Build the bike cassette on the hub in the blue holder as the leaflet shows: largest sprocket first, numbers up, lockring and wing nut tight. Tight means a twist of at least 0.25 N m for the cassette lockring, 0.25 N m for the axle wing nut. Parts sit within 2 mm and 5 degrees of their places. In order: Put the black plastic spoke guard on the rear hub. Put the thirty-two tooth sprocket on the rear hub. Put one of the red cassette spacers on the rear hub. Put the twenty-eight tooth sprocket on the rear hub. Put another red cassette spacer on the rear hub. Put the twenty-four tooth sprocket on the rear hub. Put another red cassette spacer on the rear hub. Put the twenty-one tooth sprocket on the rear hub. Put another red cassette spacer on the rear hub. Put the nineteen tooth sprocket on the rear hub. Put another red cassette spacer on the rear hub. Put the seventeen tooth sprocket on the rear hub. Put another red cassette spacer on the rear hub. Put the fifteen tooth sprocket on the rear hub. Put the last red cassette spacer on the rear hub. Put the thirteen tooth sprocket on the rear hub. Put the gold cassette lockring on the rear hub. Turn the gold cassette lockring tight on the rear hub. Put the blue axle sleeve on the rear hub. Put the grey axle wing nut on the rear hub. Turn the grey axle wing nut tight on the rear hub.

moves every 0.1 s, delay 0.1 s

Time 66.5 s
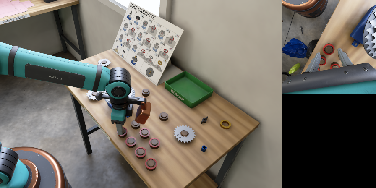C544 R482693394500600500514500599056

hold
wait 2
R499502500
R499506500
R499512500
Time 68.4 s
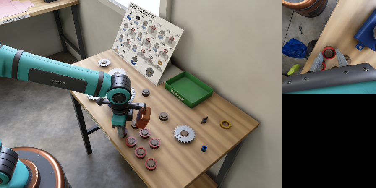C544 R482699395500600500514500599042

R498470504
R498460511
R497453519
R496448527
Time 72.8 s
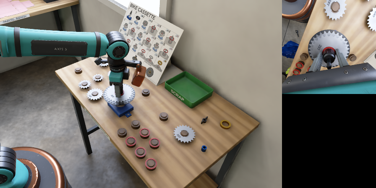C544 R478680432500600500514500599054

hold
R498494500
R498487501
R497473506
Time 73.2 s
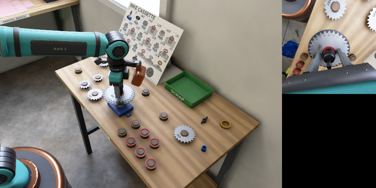C544 R478679432500600500514500599055

R497460514
R496450523500500500540
R494446531500500500540
R493453539500500500540
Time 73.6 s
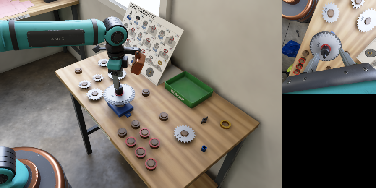C544 R477666438501600500514500599076

R491466549500500501523
R491481557
R490492564
R490499565500500500500
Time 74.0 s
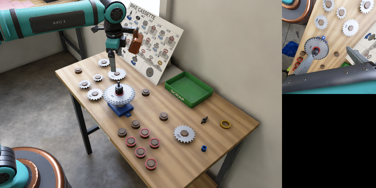C544 R475655455500600500514500599110

R489505563
R490516555
R492532543
R494548532
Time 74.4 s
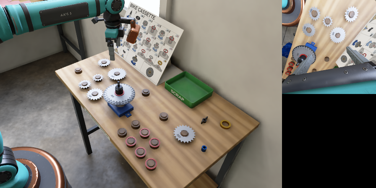C544 R472657476500600499514501599110

R496559524
R496562520
R497563518
R497555516
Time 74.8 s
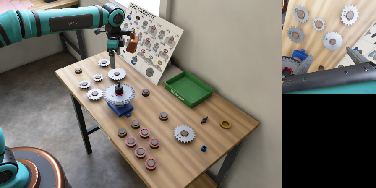C544 R471678485500600499514501599110

R497543513
R498526508
R498513503
hold
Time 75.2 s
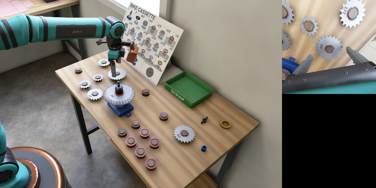C544 R470693489500600499514501599110

hold
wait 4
R500502500
R500506500
R500512500
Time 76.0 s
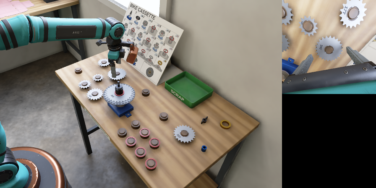C544 R470693489500600500514500599110

R499515500
R499515499
R499511500
hold
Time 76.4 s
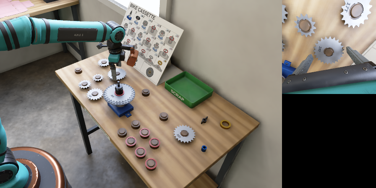C544 R470698490500600500514500599110

R499502500
hold
R499499499501500500460
R499498499501500500460
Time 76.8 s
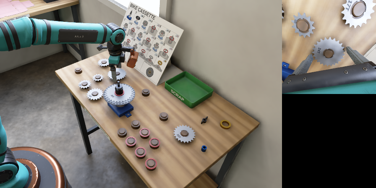C544 R470700490500600500514500599110

R499498499500500500460
R499499500500500500490
R499496500500500500490
R499491500500500500490
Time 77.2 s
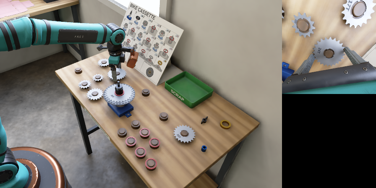C544 R470700490500600500514500599099

R499482497
R500473493
R502465484500502500500
R504462471500503500500
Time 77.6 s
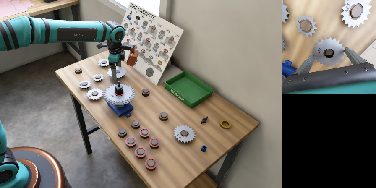C544 R470696489500600500514500599099

R505462460500504500500
R505462452500505500500
R506462449500505500500
R507462448499505500500
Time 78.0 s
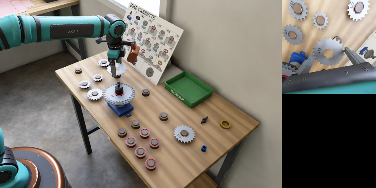C544 R472683477500600501519500598099

R507463448499505500500
R507463448499505499500
R506466447500505499500
R506470446500505500500
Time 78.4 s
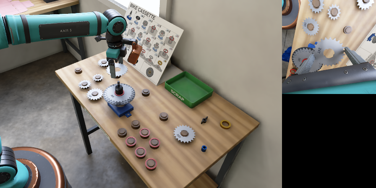C544 R474670459500600501525500597099

R507479446499505500500
R507491448499505500500
R505505457499504500500
R503518471
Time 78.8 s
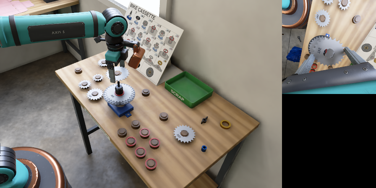C544 R477662440500600501531499595099

R501523485
R500522495
R499514498
hold
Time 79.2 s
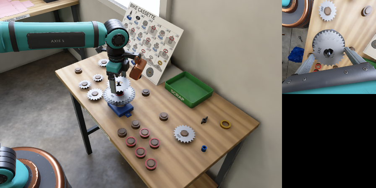C544 R478669432500600500533500595099

hold
hold
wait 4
R498500500
R498502500500501499500
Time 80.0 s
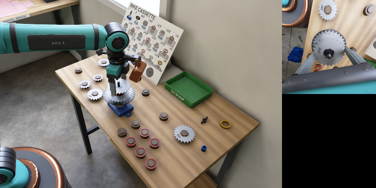C544 R478671432500600500533500595099

R498507500
R499511500
R499515500
R499517500
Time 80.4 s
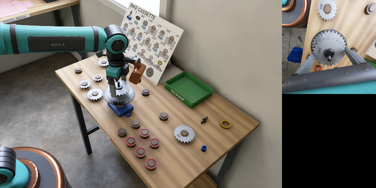C544 R478674432501600500533500594099

R499514500
R498510500
R498504500
R498501500500500500500
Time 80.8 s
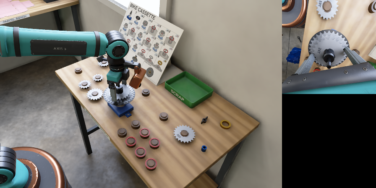C544 R478680432500600500533500594099

hold
hold
R499498500500500500511
hold
hold
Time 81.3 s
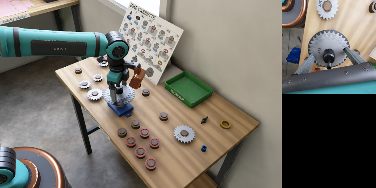C544 R478680432500600500533500594109

hold
R499496500
R500491499
R504487493
R510484483
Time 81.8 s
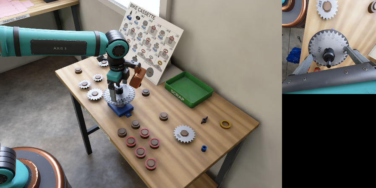C544 R478678432500600500533500594110

R518489472500500500460
R525498462500500500460
R529510457500500500460
R530519455500500500480
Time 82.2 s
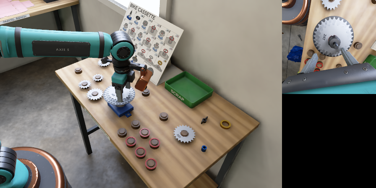C544 R485676422500600500533500594065

R530524455
R529525456
R529526457
R528525458
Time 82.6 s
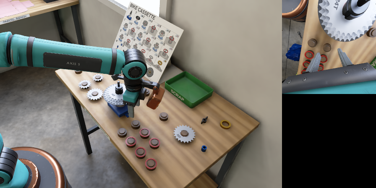C544 R496684406500600501533499594056

R524522463
R518516471
R511509482
hold
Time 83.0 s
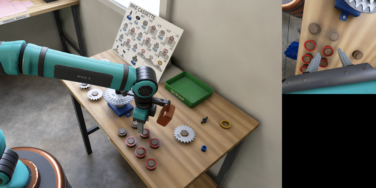C544 R504692394500600501533499594056

R501500498
hold
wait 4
R499502500
R499506500499500500500
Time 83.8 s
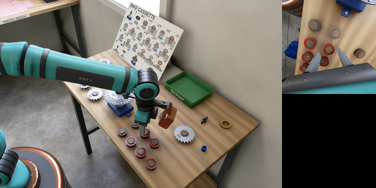C544 R505693393500600500533500594056

R499512499
R499515500
R499515500
R499511500
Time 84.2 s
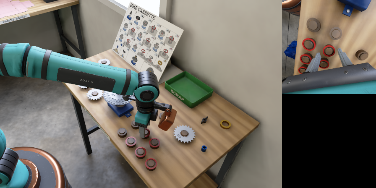C544 R505697393500600499533501594056

hold
R498501499
hold
R499499500500500500460
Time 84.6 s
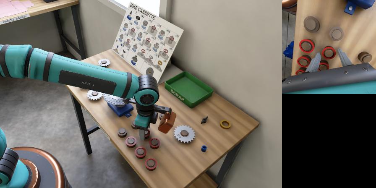C544 R505700393500600499533501594056

R499498500500500500460
R499498500500500500460
R499498500500500500490
R499496500500500500490
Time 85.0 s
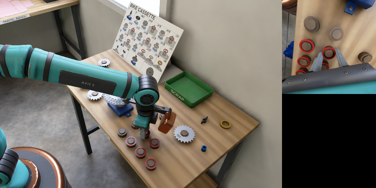C544 R505700393500600499533501594042

R499490500500500500490
R497481502
R494470506
R488462515
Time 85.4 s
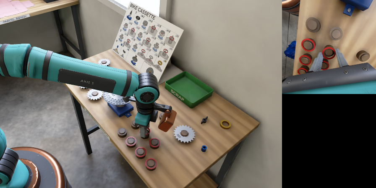C544 R505696393500600499533501594042

R481458526
R475456535
R471456539
R470456541
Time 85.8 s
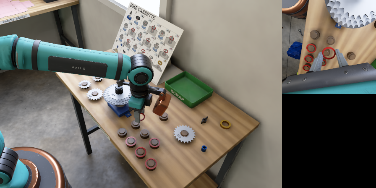C544 R499682402500600499533501594042

R469456542501500500500
R469458543
R468462544
R468473544
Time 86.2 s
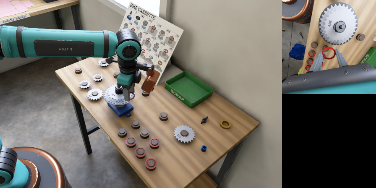C544 R488667417500600499533501594042

R469488542
R475506534
R484520521
R492526510
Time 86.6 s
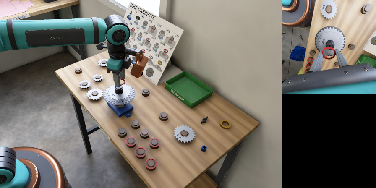C544 R479664431500600499533501594042

R496524503
R498516501
hold
hold
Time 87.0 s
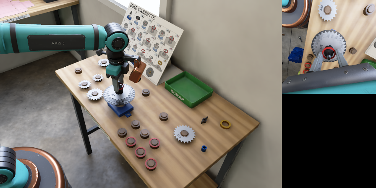C544 R478672432500600500533500594042

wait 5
R499502500
R499505500
R499511500
R499513499
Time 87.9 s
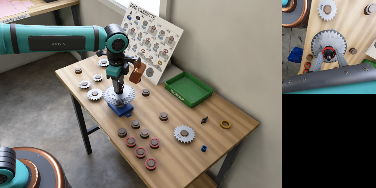C544 R478673432500600500533500594042

R498513499
R499509500
R498505500
hold
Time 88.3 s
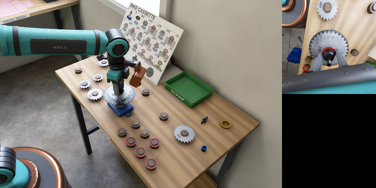C544 R478678432500600500533500594042

hold
hold
R499498500500500500513
hold
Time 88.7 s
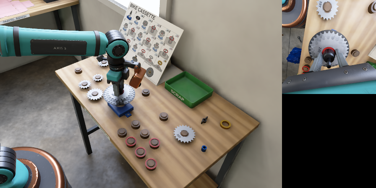C544 R478679432500600500533500594042

hold
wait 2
R500494499
R503489497
R514488491
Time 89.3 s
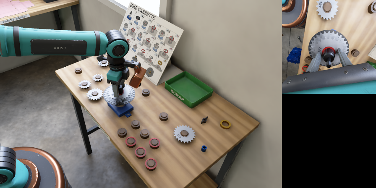C544 R478678432500600500533500594055

R526492484500500500540
R540501476500500500540
R548509471500500500535
R552513468
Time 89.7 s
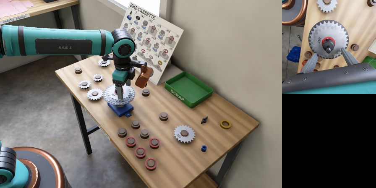C544 R486676428500600500533500594088

R553514467
R553514467
R553515467
R553515467
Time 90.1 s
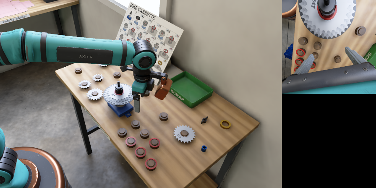C544 R504681416499600500533500594102

R553515468
R553514468
R553514468
R552514468
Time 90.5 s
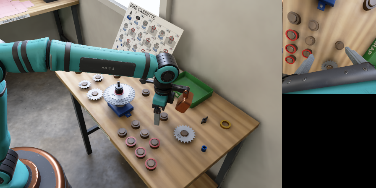C544 R524687405499600500533500594102

R549513470
R540511475
R529507482
R515503490
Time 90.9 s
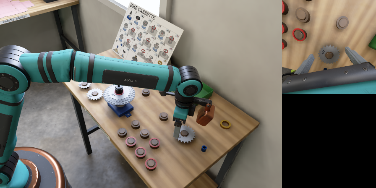C544 R541692394499600500533500594102

hold
hold
hold
hold
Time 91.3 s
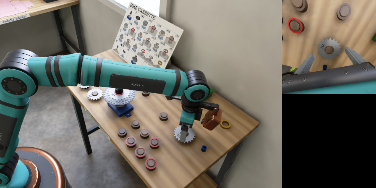C544 R545693391500600500533500594102

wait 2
R499501500
R499505500
R499511500
R500515500
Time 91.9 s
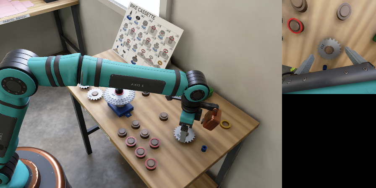C544 R545694391500600500533500594102

R499515500
R499511500
R499506500
hold
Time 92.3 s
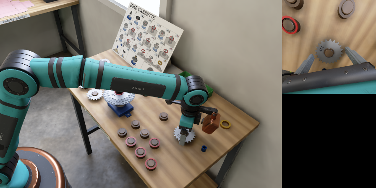C544 R546699392500600500533500594102

hold
R499498500500500499460
R498498500500500499460
R498498500500500500460
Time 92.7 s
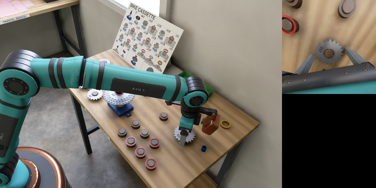C544 R546700392500600500533500594096

R498498500500500500490
R499497500500500500490
R499492500500500500490
R498485501
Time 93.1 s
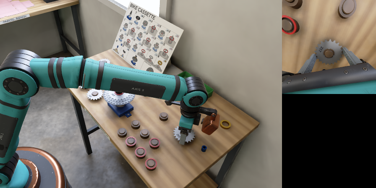C544 R546700392500600500533500594087

R494476503
R487468507500499500500
R474464515500498500500
R461464522500497500500
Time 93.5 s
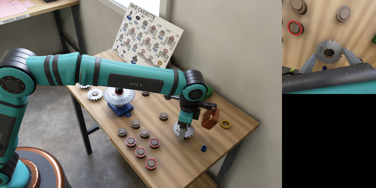C544 R543692393500600500533500594087

R452467528500496500500
R448467530500496500500
R447468530500495500500
R447468530500496500500
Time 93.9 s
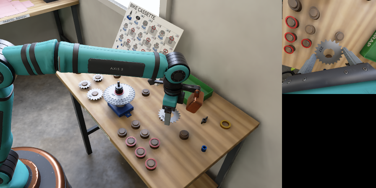C544 R527681403500600500529500596087

R447468530500496500500
R447468531500496500500
R447468531501495501500
R447469531501495501500
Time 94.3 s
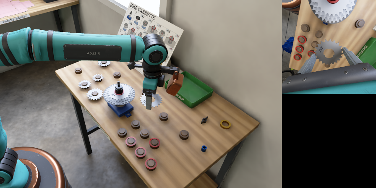C544 R509670414501600499523501597087

R446475531501496501500
R444481532500496500500
R445491532500496500500
R449500529500496500500
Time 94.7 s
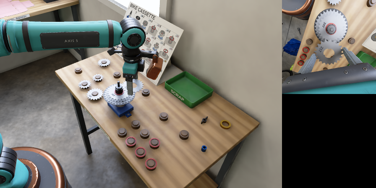C544 R491662425501600500518500598087

R462512521
R476521513
R489523507
R495520502
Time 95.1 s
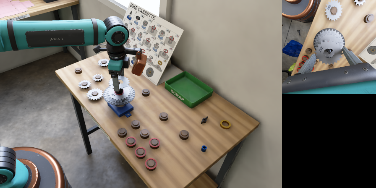C544 R478667432500600499515500599087

R498511501
hold
R499499500
R499499500500499500500
hold
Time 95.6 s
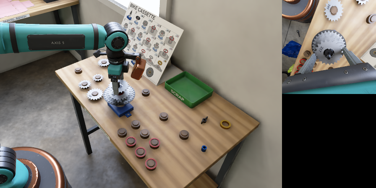C544 R478671432500600500515500599087

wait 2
R499499499
R499500499
R499504499
R499509500
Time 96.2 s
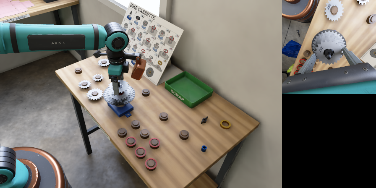C544 R478672432500600500515500599087

R499513500
R499515500
R498512500
R499508500
